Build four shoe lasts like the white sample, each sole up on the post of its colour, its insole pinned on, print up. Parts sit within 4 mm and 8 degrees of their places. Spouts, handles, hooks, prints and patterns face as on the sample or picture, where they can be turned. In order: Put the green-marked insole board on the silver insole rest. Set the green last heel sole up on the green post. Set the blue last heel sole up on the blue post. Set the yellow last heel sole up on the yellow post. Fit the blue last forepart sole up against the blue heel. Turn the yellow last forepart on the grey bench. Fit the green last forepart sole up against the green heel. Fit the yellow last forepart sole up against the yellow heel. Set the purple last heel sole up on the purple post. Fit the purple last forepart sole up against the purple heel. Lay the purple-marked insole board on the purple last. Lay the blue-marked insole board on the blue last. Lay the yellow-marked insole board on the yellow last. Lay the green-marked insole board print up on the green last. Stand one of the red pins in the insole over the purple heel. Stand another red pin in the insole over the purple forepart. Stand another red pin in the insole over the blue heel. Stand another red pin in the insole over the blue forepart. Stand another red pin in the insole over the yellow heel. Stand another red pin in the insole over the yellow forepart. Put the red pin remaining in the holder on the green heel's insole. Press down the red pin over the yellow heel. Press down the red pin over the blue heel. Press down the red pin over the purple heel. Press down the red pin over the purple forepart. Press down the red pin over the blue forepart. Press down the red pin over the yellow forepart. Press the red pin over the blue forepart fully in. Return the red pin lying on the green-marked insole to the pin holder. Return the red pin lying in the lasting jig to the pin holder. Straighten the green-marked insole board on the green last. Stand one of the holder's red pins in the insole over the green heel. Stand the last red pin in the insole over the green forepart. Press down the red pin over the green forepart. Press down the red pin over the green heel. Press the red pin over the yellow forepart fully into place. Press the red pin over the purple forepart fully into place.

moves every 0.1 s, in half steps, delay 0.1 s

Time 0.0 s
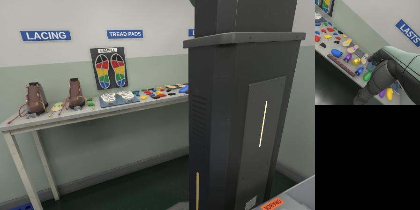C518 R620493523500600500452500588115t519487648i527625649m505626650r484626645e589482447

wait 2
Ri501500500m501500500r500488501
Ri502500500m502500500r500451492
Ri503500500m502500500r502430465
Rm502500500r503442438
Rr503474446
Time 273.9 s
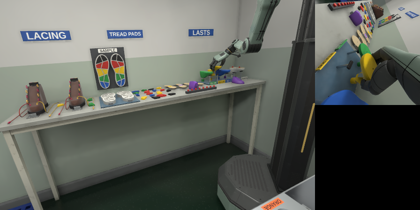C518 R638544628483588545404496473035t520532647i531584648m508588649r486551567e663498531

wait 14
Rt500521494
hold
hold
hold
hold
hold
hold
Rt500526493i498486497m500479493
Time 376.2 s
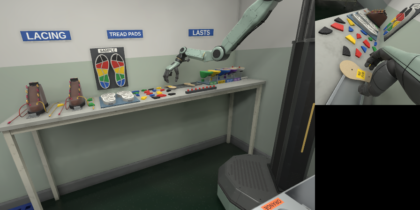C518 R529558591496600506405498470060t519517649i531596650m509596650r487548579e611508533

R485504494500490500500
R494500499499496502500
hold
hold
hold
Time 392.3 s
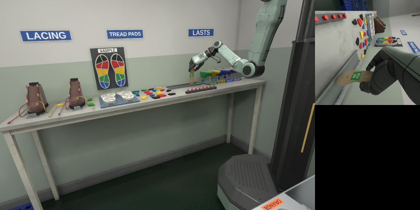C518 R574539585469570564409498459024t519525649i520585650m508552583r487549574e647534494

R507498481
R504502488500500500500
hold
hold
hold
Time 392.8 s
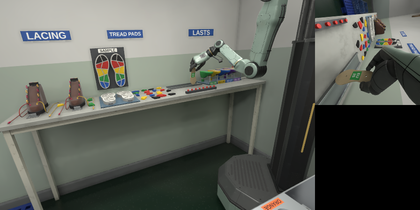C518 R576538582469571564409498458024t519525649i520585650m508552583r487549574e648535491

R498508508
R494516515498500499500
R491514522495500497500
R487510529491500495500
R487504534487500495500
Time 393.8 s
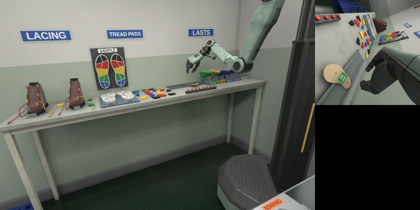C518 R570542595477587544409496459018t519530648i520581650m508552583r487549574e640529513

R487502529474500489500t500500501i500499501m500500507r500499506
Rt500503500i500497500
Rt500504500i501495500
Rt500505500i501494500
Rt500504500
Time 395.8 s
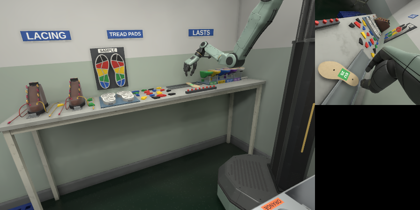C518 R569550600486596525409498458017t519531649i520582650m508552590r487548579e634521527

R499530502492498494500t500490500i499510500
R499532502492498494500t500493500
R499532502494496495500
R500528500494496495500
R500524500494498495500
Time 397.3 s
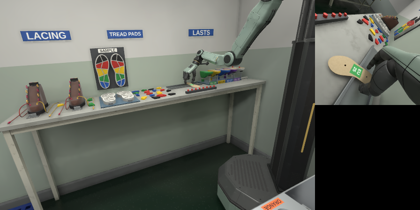C518 R569567600493599515411501454034t519520649i519593650m508552590r487548579e631518531

Rt500504500i500495500
Rt500504500i500495500
Ri500495500
Rt500499500i500499500
Rt500503499i500496499m500500498r500500499
Rm500500497r500500497
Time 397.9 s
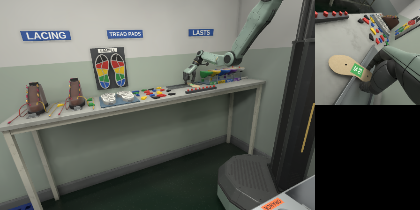C518 R569568600493599516411501454025t519525649i519587650m508552589r487548579e631518531

Rt500505499m500500496r500500496
Rm500500496
Rm500500497r500501497
Rm500500498
hold
hold
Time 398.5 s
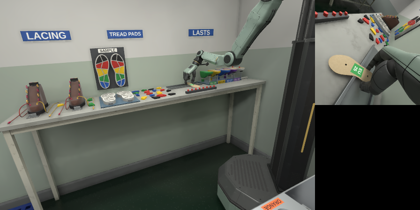C518 R569568600493599516411501454024t519526648i519586650m508552583r487549574e631518531

R496500507
R492502516
R487502520
R486502522
R485502524
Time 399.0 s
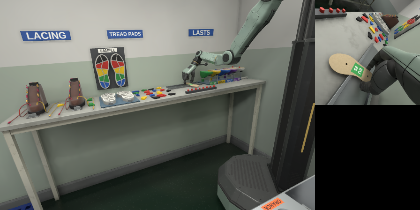C518 R567569603494599515411501454024t519526648i519586650m508552583r487550574e630516533

R486500522t500503500m500500499
R491504518t500501500i500499500m500500499
R493506514t500499500i500501500m500500501
Rm500500501
R499500502t500499500i500501500
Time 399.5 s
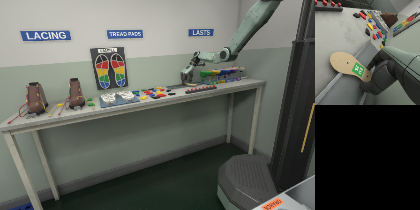C518 R564570608493599515411501454026t519525648i519587650m508552583r487550574e627511539

Rt500499500i500502500
Rt500497500i500504500
Rt500495500i500506500m500500502r500500502
Rt500495500m500500504r500499504
Ri500503500m500500504r500499504
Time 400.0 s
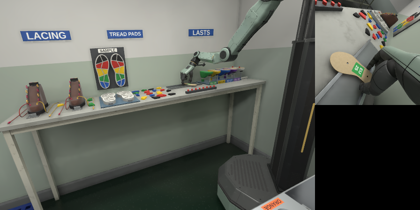C518 R564570608493599516411501454032t519521648i519592650m508552585r487549575e627510539

Rm500500504r500499503
Rr500500502
hold
R500498500r500500501
R500486500
R501472498
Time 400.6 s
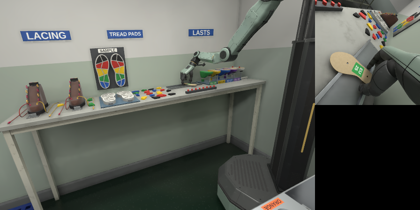C518 R564569608493599516411501454035t519519648i519594650m508552589r487548579e627511539

R506462488494500499500
R512460477485498499500
R512468477485496499500
R510482481488498498500
R506492489
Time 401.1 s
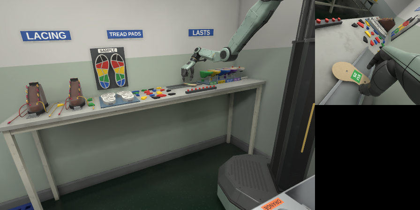C518 R566561604494599508412498453035t519519648i519594650m508552589r487548580e628510540

R502498496
hold
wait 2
Rt500496501i501505501m499500505
Rt500487502i504513502m499502524
Rt500477501i506522501m498527549
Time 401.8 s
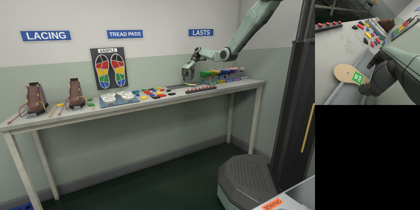C518 R567560603495600505412498453037t519518649i520595650m508552591r487548580e628510540

Rt501475498i509524498m500565551
Rt501482497i507516498m501562532
Ri505509498m502545509
Rm501519500
hold
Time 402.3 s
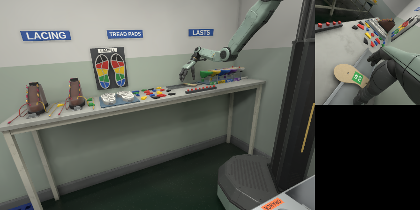C518 R567560603495600505412498453114t520488648i530625649m507617650r487548580e628510540

hold
hold
Rt500507501i500497500m500496500
Rt500511501i500494500m500492500
Rt500512501i500492500m500489501
Rt500511500i500493499m500489501
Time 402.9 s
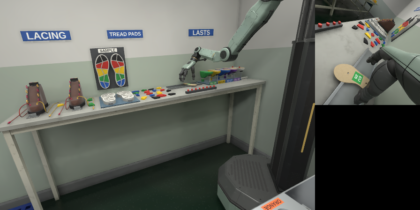C518 R567560603495600505412498453107t520494649i530619651m508621649r487548580e628510540

Rt499511500i500492499m500489500
Rt499511500i500491500m500489500
Rt500511500i500490500m501489500
Rt500509500i500490500m501490500
Rt500503500i500490500m500495500
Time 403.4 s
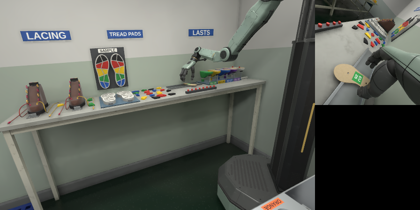C518 R567560603495600505412498453074t519511649i530605650m508604650r487548580e628510540

Rt500502500i500496500m500495500
Rt500498500i501500500m500499500
Rt500503500i500499500m500497500r500500498
Rt500499500i500499500m500499500r500500501
Rt500500499i500499500r500500501
Rt500504500i500498500m500498500r500500499
Rt500501500i500499500m500499500r500501500
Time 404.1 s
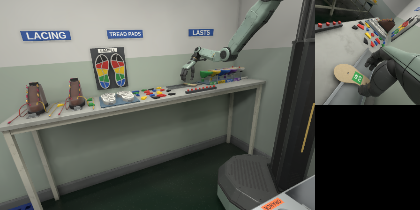C518 R567560603495600505412498453061t519515648i531596650m508596650r487548580e628510540

Rt500501500r500500501
Rm500501500r500500501
hold
R500508500
R501522498
R501534498498500499500
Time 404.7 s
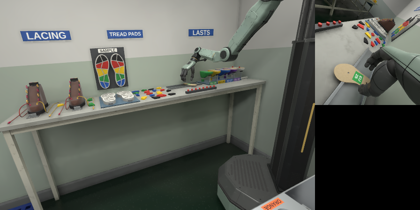C518 R567560603495600505412498453059t519517648i531595650m508595650r487549580e628510540

R500540500
R499536502t500503500i500497500m500496500
R500524500t500505500i500495500m500495500
R500510500i500495500m500495500
Rt500504500i500494500m500495500
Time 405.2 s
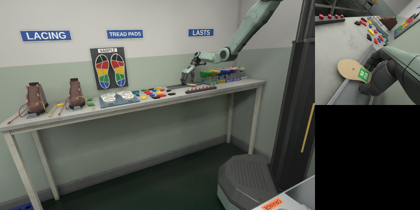C518 R567570603495600504412498453052t520520648i531591650m508591650r487549580e628510540

Rt500504500i500494500m500495500
Ri500494500m500495500
Rt500504500i500494500m500495500
Rt500499500i500499500m500495500
Rt500501500i500498500m500499500
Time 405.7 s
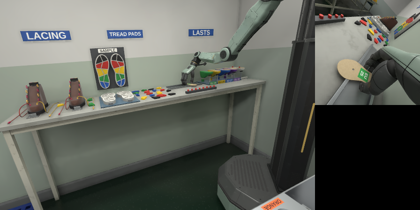C518 R567570603495600505412498453043t519523649i531585651m508584650r487549580e628510540

Rt500506499i500496499m500499499r500500498
Rt501510499i500495499m500498499r500500496
hold
Rt501510499i499495499m500496499r500500496
R500494500t501509499r500500497
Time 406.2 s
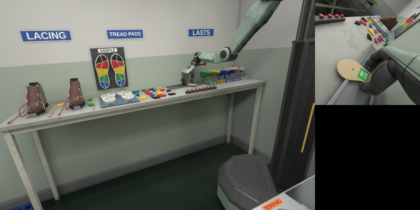C518 R567570603495600505412498453042t519523649i531584650m508584650r487549576e628510540

R501480498r500500497
R504464500r500501497
R510454503
R526444511500502500500r500501497
R552436525500506500500
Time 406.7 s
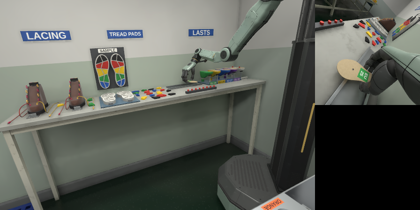C518 R568563603495600505412498453041t519523649i531584650m508583650r487549572e628510540

R574430539499508502500r500501497
R587426545499508502500
R592424548502510501500
R594430549505514503500r500501499
R594448549505516503500
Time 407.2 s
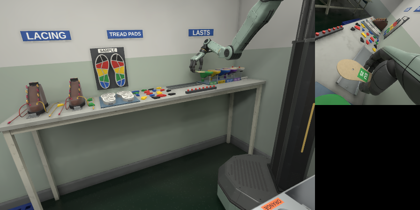C518 R590541614493600507408497461041t519523649i531584650m508583650r487551568e637508546

R593476551501512498500
R576496544497504496500
R550504530493498496500
R525504517
R508500506
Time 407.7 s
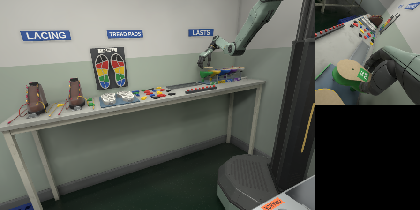C518 R610537625494600506406496466041t519523649i531584650m508583650r487552567e647502553

R500500500499500497500
hold
hold
R498508499
R498518499
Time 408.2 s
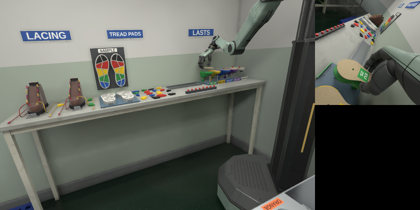C518 R611537626495600505406497466041t519523649i531584650m508583650r487552567e648500555

R498526499497500501500
R498528499
R497526501497500501500
R498522499
R500514500
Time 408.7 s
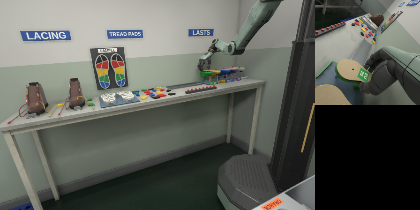C518 R610544626495600503406496466041t519523649i531584650m508583650r487552567e648501554

R500508500
R500504500
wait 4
Rt501506499i500496499m500498499
R500504500t500502500i500499500m500499500
Rt500499500i500501500m500501500
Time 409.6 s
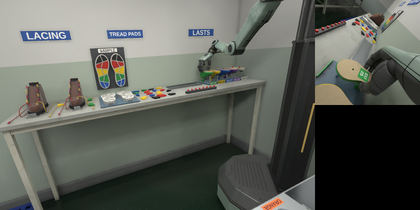C518 R610546626495600503406496466042t519523649i531584650m508583650r487552567e647501554

hold
Rt500499500i500501500m500501500
Rt500499500i500501500m500501500
Rt500497500i500504500m500504500
Rt500495500i500507500m500508500r500498504
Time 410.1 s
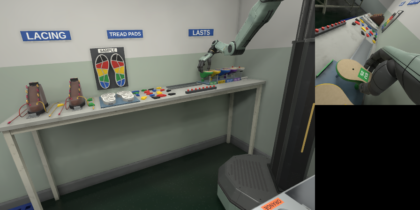C518 R610546626495600503406496466046t519521649i531586650m509586650r487552567e648501554

Rt500497500m500506500r500497507
Rt501500500r500497508
R501492498t500502500r500499507
R501478498t500503500r500500505
R500468500t500502500i500499500
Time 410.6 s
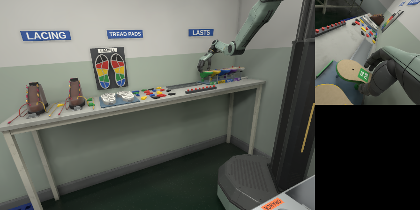C518 R610546625495600503406496466055t519518649i531593650m509592650r487548576e648501554

R500466500r500500502
R500474500
hold
R500496500
hold
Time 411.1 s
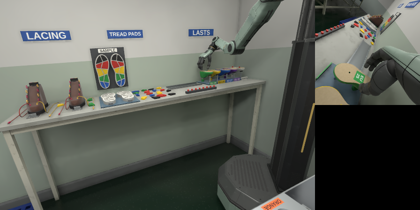C518 R610539626495600503406496466053t519520649i531592651m509592650r487548580e648500555

hold
Rt500499500i500502500m499499500
Rt500492501i498510501m499488494
Rt500481501i495522501m498470476
Rt500473499i493526499m499464453
Rt501476498i493521497m501477455
Rt500485498i493511497m501492469
